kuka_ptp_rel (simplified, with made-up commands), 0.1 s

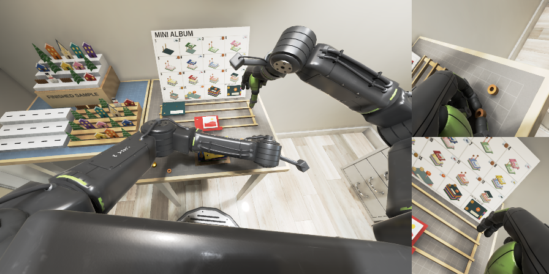R joints 80 37 -69 111 55 -89 58, 509 -107 195, -1 -1 -100, 99 16 -1, 74, tips 15 2 124, 24 92 125, 7 92 125, -10 40 66, -21 39 59. L joints 60 -8 -92 90 24 -84 79, 382 -188 -5, 0 0 -100, -94 34 0, 2, tips 18 -33 106, 18 -59 107, 6 -43 72, -10 -40 64, -21 -39 58. Torso joints 391. Base. Head 5 57. Camera 93 4 547, 55 5 -84, 9 -100 0

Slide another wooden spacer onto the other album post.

R: GRIP(74.2)
L: PTP_REL {A1 0.32, A2 0.09, A3 0.44, A4 0.60, A5 0.33, A6 -0.62, A7 -0.15}
L: GRIP(0.5)
L: SET_middle({middle_x 0.1, middle_y 0.0, middle_z -1.9})
L: SET_ring({ring_x 0.0, ring_y 0.0, ring_z -1.8})
L: SET_little({little_x 0.6, little_y 0.0, little_z -1.8})
